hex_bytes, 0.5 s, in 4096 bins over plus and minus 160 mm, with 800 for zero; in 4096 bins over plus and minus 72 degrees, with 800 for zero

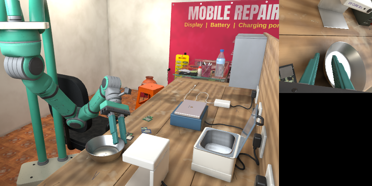R -77 455 753, 19 67 -72, -71 -42 -57, 32. Camera 487, 0 32 95, 100 0 0

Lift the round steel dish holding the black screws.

8007F27F18038027FDFFF
